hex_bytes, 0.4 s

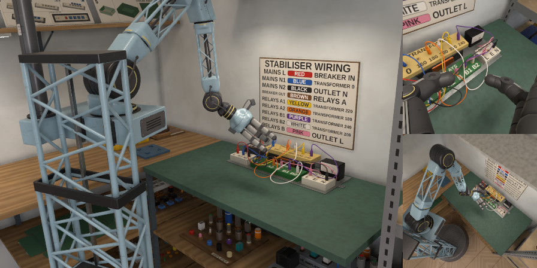R 250 482 1494, 79 61 -5, 0 -7 -100, 53, tips 0 -39 162, 30 125 157, 0 37 164, -30 125 157. Camera 1505, -1 29 96, 100 5 0

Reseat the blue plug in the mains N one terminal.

5DC9764C2AEE9686EBA69800800800800800800800800800800800800
